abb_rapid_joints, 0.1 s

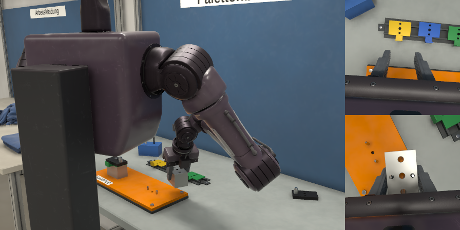R joints 22 29 -44 112 -73 -54 -101, 414 -18 94, 30 32 -90, 74 -68 1, 48. L joints 61 52 -63 95 -67 -24 -80, 586 224 169, 41 -15 -90, -34 -94 1, 44. Torso joints 849. Base. Camera -682 -588 605, 86 46 -23, 46 -89 -3
T_ROB_R: MoveAbsJ [22.2,28.6,-44.0,112.4,-72.7,-53.5,-100.8], vmax, fine, tool0;
T_ROB_R: g_MoveTo 47.9;
T_ROB_L: MoveAbsJ [60.6,52.3,-63.5,95.0,-67.3,-23.7,-80.2], vmax, fine, tool0;
T_ROB_L: g_MoveTo 43.8;
Set_torso [849.0];
Set_base [0.0,0.0,0.0];

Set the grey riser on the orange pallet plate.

T_ROB_R: MoveAbsJ [26.8,29.5,-49.5,113.0,-74.0,-47.2,-105.2], vmax, fine, tool0;
T_ROB_R: g_MoveTo 37.7;
T_ROB_L: MoveAbsJ [60.6,52.3,-63.5,95.0,-67.2,-23.7,-80.2], vmax, fine, tool0;
Set_base [0.2,0.1,0.0];
